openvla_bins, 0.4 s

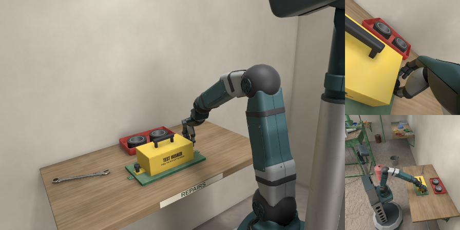R 81 122 1176, 7 94 34, -37 -29 88, 36, tips 16 22 125, 24 72 126, 6 72 126. Base. Camera 1434, -7 -94 -34

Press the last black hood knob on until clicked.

129 138 131 128 128 128 95 128 128 128 128 128 128 128 128 128 128 128 128
